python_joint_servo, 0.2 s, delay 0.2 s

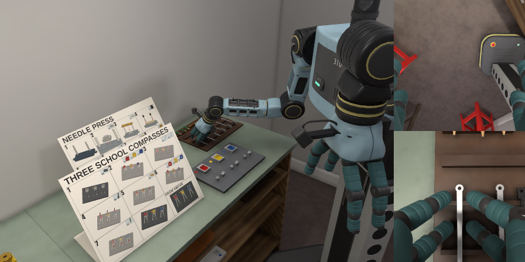R joints -5 11 16 95 -5 -69 127, 441 -465 33, 32 -38 -87, -76 -65 0, 13, tips 19 -15 131, 19 15 131, -19 15 131, -19 -15 131. L joints 20 120 -6 105 -59 97 -80, 352 448 468, 0 0 -100, 0 -100 0, 112, tips 19 66 131, 19 -66 131, -19 -66 131, -19 66 131. Torso joints 793. Base. Camera 622 794 814, -12 -85 -51, -98 17 -5
right.servo_j([-0.084, 0.199, 0.284, 1.661, -0.090, -1.207, 2.221])
right.gripper.move(0.013)
right.move_thumb(0.019, -0.015, 0.131)
right.move_index(0.019, 0.015, 0.131)
right.move_middle(-0.019, 0.015, 0.131)
right.move_ring(-0.019, -0.015, 0.131)
left.servo_j([0.349, 2.092, -0.107, 1.830, -1.021, 1.697, -1.399])
left.gripper.move(0.112)
left.move_thumb(0.019, 0.066, 0.131)
left.move_index(0.019, -0.066, 0.131)
left.move_middle(-0.019, -0.066, 0.131)
left.move_ring(-0.019, 0.066, 0.131)
torso.move(0.793)
base.move(0.000, 0.000, 0.000)

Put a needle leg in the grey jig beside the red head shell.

right.servo_j([-0.087, 0.214, 0.273, 1.659, -0.081, -1.208, 2.235])
right.gripper.move(0.000)
right.move_thumb(0.019, -0.004, 0.132)
right.move_index(0.019, 0.006, 0.131)
right.move_middle(-0.019, 0.007, 0.131)
right.move_ring(-0.019, -0.006, 0.131)
